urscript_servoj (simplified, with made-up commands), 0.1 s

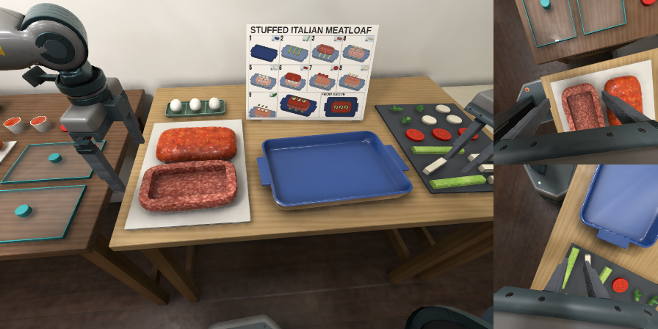R joints 110 90 -106 107 -89 94 -84, 433 -601 100, -1 0 -100, 98 20 -1, 38. L joints 111 43 -106 119 -77 82 -26, 514 197 150, 0 0 -100, 99 -16 0, 128. Torso joints 682. Base. Head -9 49. Camera 131 -13 544, 64 -10 -76, -15 -99 0
right: servoj([1.9160, 1.5768, -1.8497, 1.8744, -1.5482, 1.6370, -1.4694])
right: rq_move(178)
left: servoj([1.9425, 0.7546, -1.8455, 2.0856, -1.3410, 1.4248, -0.4549])
left: rq_move(0)
set_torso([0.682])
set_base([0.000, 0.000, 0.0000])
set_head([-0.1509, 0.8632])

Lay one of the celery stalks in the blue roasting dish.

right: servoj([1.8494, 1.6108, -1.8835, 1.7801, -1.5940, 1.5373, -1.4134])
left: servoj([1.9325, 0.7483, -1.8577, 2.0876, -1.3639, 1.4064, -0.3335])
